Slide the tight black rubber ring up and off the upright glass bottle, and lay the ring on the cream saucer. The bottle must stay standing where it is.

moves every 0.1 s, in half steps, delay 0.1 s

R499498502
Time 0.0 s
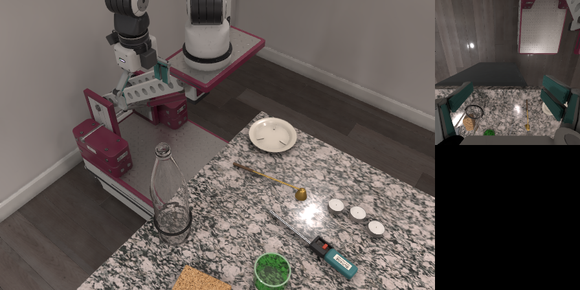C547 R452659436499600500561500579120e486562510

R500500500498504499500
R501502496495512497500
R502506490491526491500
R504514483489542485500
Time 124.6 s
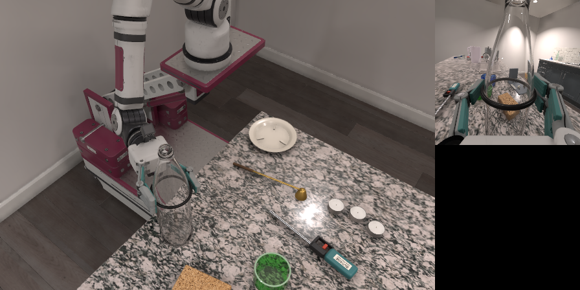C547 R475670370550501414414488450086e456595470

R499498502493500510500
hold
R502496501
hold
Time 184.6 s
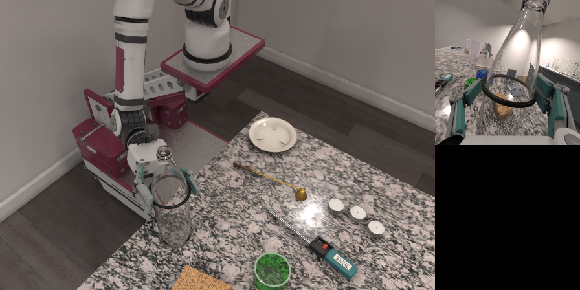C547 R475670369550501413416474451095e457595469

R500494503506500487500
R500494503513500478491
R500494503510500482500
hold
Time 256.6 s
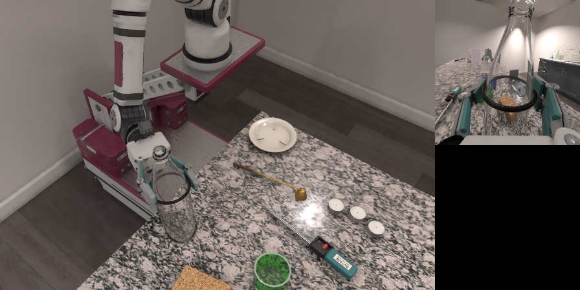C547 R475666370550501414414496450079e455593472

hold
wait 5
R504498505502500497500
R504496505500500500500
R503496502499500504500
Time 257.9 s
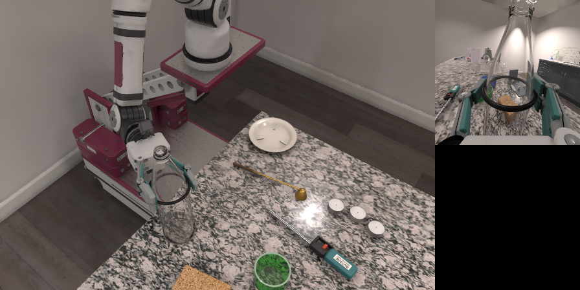C547 R475667370550501413414492450079e456593472

R500498503499500502510
R500498503500500500507
hold
R500498503
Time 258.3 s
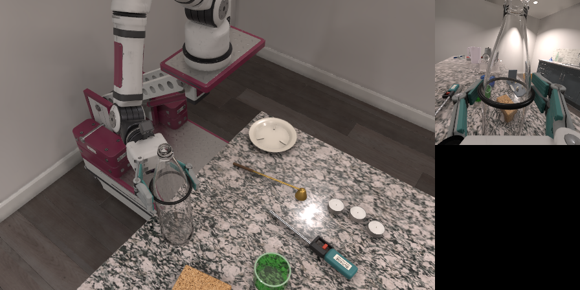C547 R475667370550501414414491450087e456594471

R500498503499500502500
R500498503498500503500
R500498503498500503500
hold
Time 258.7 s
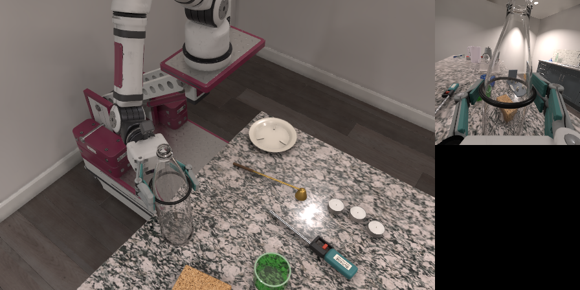C547 R475667370550501414414489450086e456594471

hold
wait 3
R502496504
R505496506
R505496506
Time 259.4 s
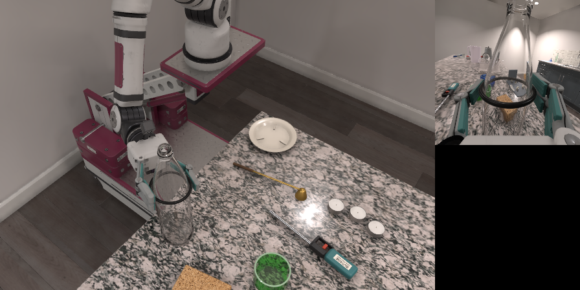C547 R475667370550501414414488450086e456594471

hold
hold
hold
hold
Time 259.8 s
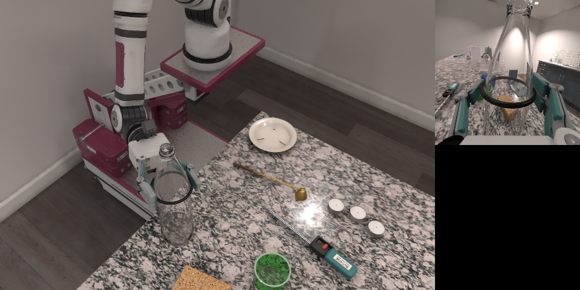C547 R475667370550501414414488450086e456593471

hold
hold
R502496504
R502496504500500500479
hold
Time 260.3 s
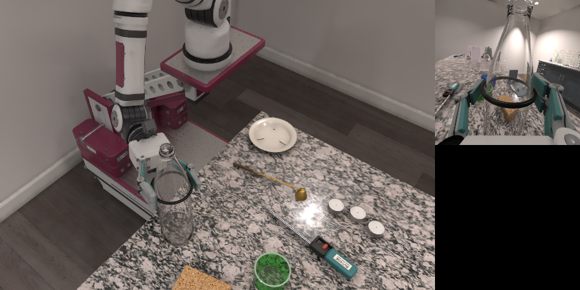C547 R476667371550501414414488450086e456593471

hold
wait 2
R500496503500500500500
hold
hold
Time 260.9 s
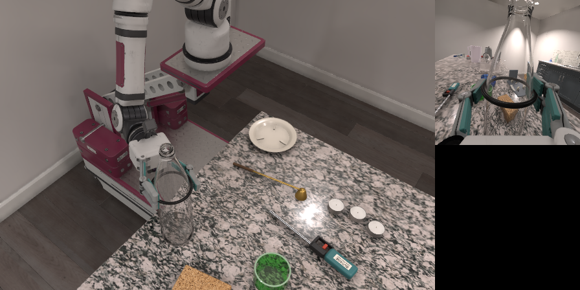C547 R476667371550501414414488450079e456593471

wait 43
R500498503
R500500503501500498500
R500500503502500497500
R500500503503500495500
R500500503505500493500
R502500501506500492500
R503500502
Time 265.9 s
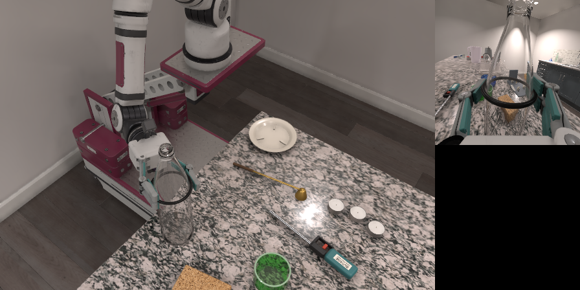C547 R476667371550501413414490450079e456593471

hold
hold
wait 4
R502500504505500493500
R502498504505500489500
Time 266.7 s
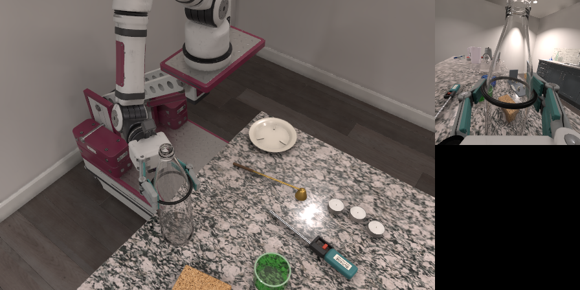C547 R476667370550501413414491450079e456593472

R502498504505500489500
R502498504507500490500
R503498502507498490500
R502498504507498490500
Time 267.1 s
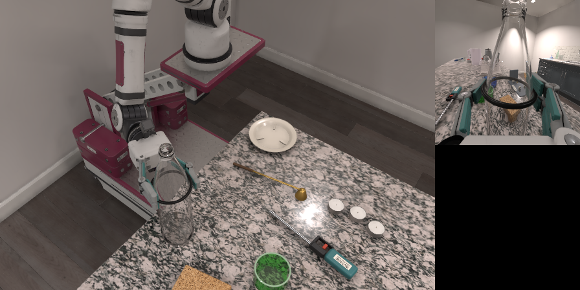C547 R476666371550501413413496450079e456593472

R502500504
hold
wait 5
R503500502501500498500
R503498502500500500510
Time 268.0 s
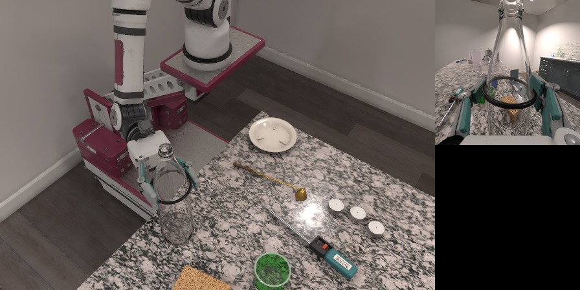C547 R475666371551501414414499449079e456593472

R502498504500500500506
hold
R500496503497500505500
R500496503491500513500
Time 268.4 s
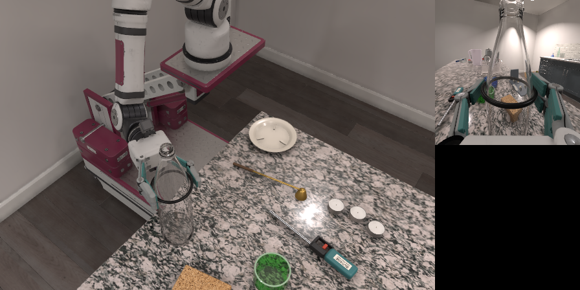C547 R476666371550501414414498450085e456593472

R500498503489500516500
R499498502490500518500
hold
R500496503498500503500
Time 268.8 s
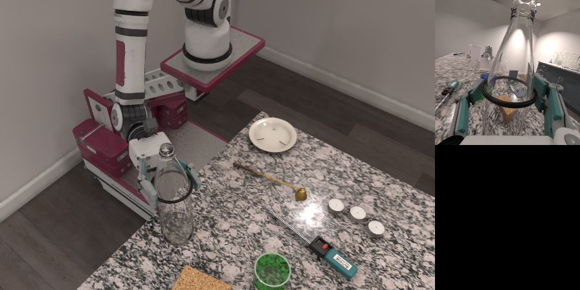C547 R476667371550501414415484450085e457593472

hold
hold
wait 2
R500496500500500500480
hold
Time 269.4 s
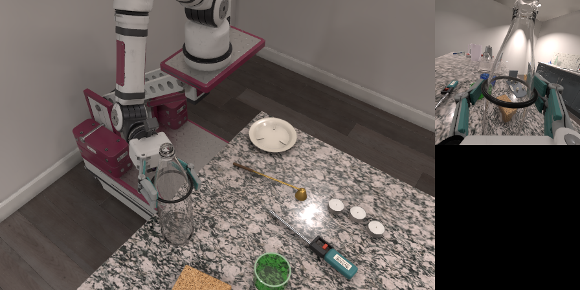C547 R476667371550501414415483450085e457593472

hold
hold
hold
hold
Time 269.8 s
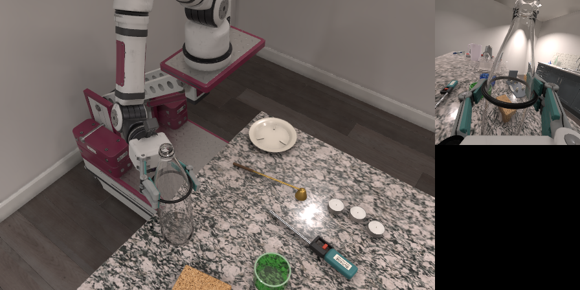C547 R476667370550501414415483450078e457593471

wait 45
R500498503
R500500503502500497500
R500500503503500495500
R500498503503500492500
